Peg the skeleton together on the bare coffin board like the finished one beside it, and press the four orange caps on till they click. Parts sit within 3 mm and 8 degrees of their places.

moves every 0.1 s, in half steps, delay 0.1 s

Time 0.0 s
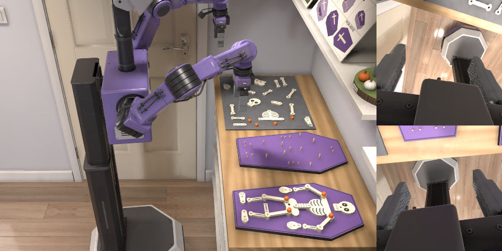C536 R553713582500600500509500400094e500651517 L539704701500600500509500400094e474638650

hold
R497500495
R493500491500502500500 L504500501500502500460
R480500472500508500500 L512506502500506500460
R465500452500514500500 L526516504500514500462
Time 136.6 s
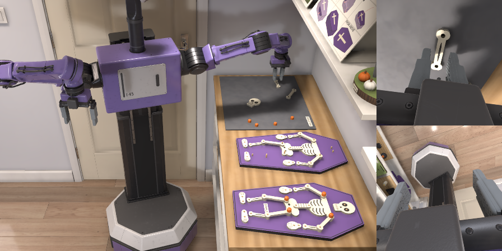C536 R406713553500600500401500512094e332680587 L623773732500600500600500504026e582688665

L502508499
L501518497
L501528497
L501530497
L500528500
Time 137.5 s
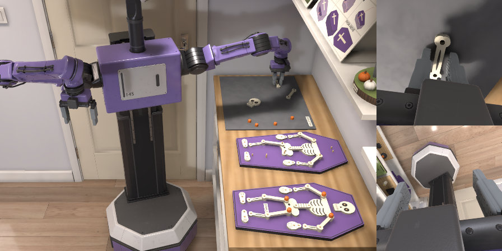C536 R406713553500600500401500512094e332680587 L623780731500600500600500504026e582691666

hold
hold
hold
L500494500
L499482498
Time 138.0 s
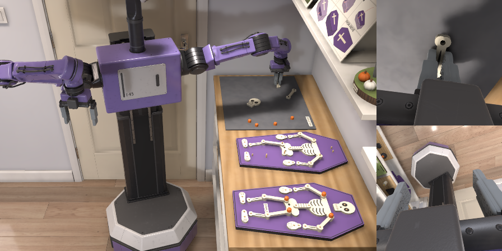C536 R406713553500600500401500512094e332680587 L623780731500600500600500504011e582691666

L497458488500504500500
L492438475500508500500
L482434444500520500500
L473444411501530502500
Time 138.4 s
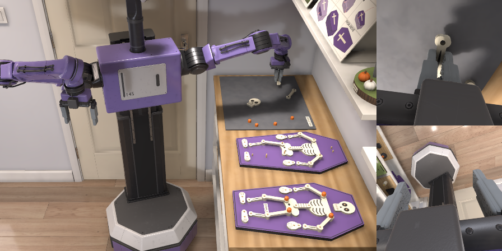C536 R406713553500600500401500512094e332680587 L622771727501600500600499500011e581684661

L462466374501542502500
L456484352499550503500
L452496339499554503500e454432385
L450500335499556503500e445442384
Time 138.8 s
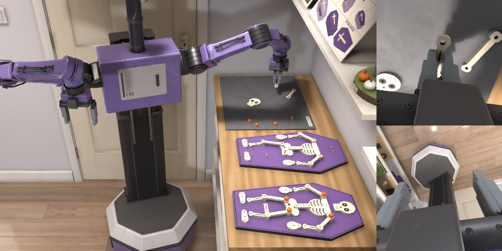C536 R406713553500600500401500512094e332680587 L616766707501600500597499476011e577673647

L448500334499558503500e436448389
L448500334498558501500e427452398
L449500334498556501500e419456404
L450500335498556501500e413462411
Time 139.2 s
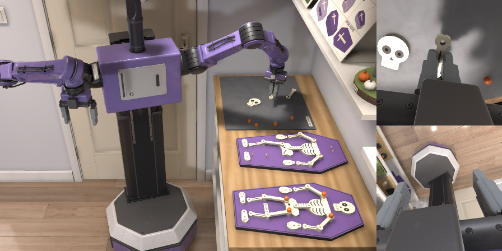C536 R406713553500600500401500512094e332680587 L607766678501600500583500445011e567663627

L450500335499556503500e408468418
L450500335499558503500e403474427
L449500334498558501500e400478435
L449500334498558501500e397484443
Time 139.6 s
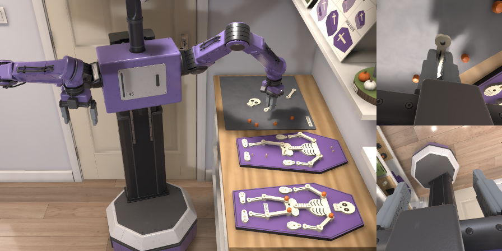C536 R406713553500600500401500512094e332680587 L599766649500600500560500420011e550657612

L449500334498556501500e399490451
L450500335498556501500e402496458
L450500335498556501500e409500463
L451500333498556501500e416504469
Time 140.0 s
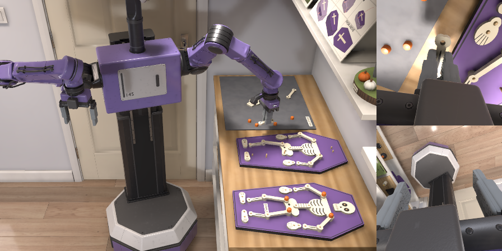C536 R406713553500600500401500512094e332680587 L590766621500600500529500404011e532655602

L452502335498556501500e425510474
L453504341498554501500
L457510363498548501500e466508490
L465514386498538501500e486506493
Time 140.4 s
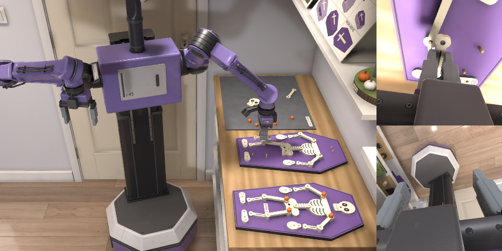C536 R406713552500600500401500512094e332680587 L580767590500600501492501400011e516658596

L477514424498526501500
L487510455498514501500
L495508480
L499506494
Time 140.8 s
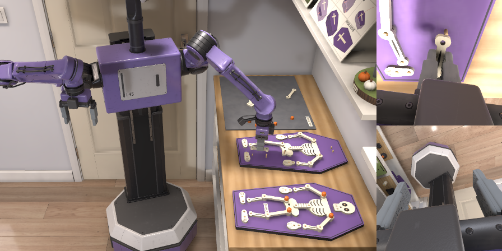C536 R406713553500600500401500512094e332680587 L577769580500600500481500402011e516659595

hold
hold
hold
L501508497500502500500
L503518496
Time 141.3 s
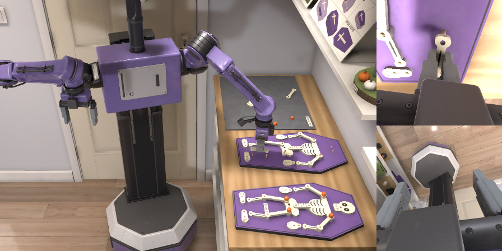C536 R406713553500600500401500512094e332680587 L577770580500600500481500402011e516659595

L503524496
L504524498
L502522499
L500520500
